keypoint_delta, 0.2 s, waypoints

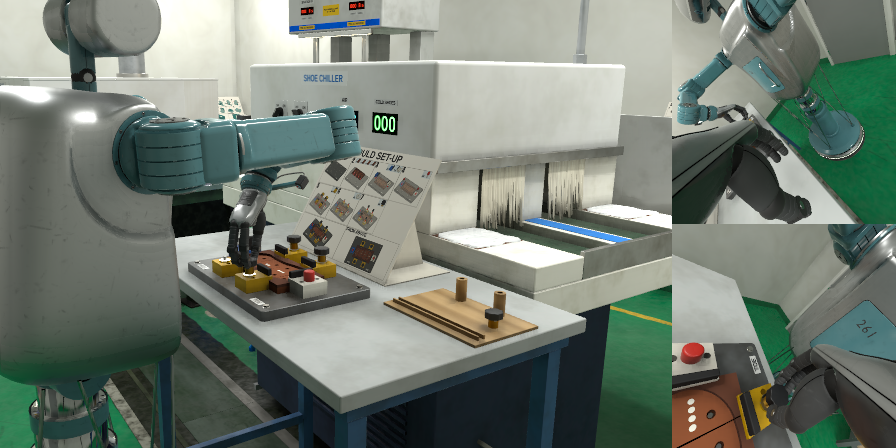R -172 358 1233, 0 100 0, -39 0 -92, 24, tips 14 28 124, 24 68 125, 6 67 125. L -498 290 1590, 0 100 0, -40 0 92, 64, tips 15 -7 124, 21 -87 126, 4 -86 125. Base. Camera 442, 0 23 97, 100 -1 0

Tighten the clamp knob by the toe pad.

R501500499505500478493500525t502514496i499491498m500494498 L500500500498499504501499496t500500500i500500500m500500500 B500500500
